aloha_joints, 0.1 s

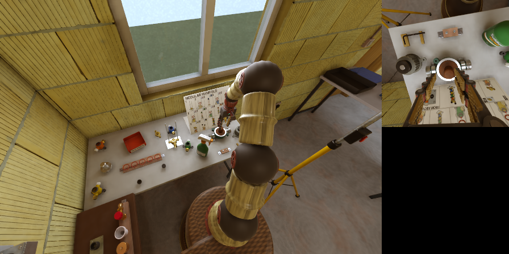R joints 31 29 18 93 0 39 -23, 552 -307 138, 1 -1 -100, 13 99 -1, 52. Torso joints 261. Base. Camera 47 159 945, 57 -23 -79, -38 -93 0
[0.533, 0.513, 0.307, 1.626, -0.003, 0.684, -0.400, 0.39, 0.261, 0.000, 0.000, 0.000]

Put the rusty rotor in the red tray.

[0.515, 0.533, 0.324, 1.626, -0.004, 0.648, -0.316, 0.39, 0.261, 0.000, 0.000, 0.000]
